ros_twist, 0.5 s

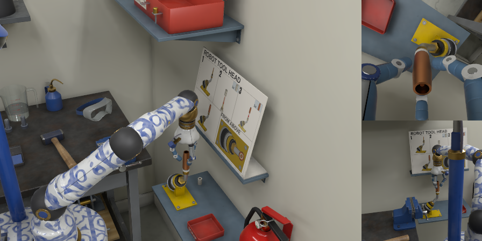R 562 130 238, 1 1 -100, -9 100 1, 33, tips 0 -24 147, 21 13 146, -21 13 147. Camera 128 -1065 1212, 27 80 -54, 95 -32 1

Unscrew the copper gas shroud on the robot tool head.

twist: {linear: {x: 0.001, y: 0.001, z: 0.000}, angular: {x: 0.01, y: 0.02, z: -2.06}}
gripper: {position: 0.036}
thumb: {thumb_x: 0.000, thumb_y: 0.000, thumb_z: 0.000}
index: {index_x: 0.001, index_y: -0.002, index_z: -0.001}
middle: {middle_x: 0.000, middle_y: 0.000, middle_z: 0.000}
